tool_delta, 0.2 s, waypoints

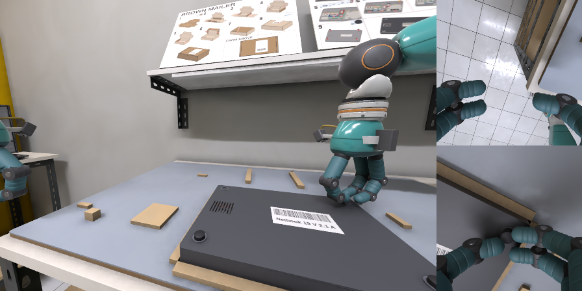R 239 139 251, -1 100 0, 96 1 26, 5, tips 0 -14 130, 12 11 131, -12 7 130. L -382 124 223, 0 100 0, 100 0 1, 47, tips 0 32 129, 12 -31 131, -12 -31 130. Base. Head 0 8. Camera 977, 0 14 99, 100 0 0

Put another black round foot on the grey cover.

R499500501500500500498t500502499i500498499m500500500 L500500500500500500501t500500500i500499500m500500501 B500500500
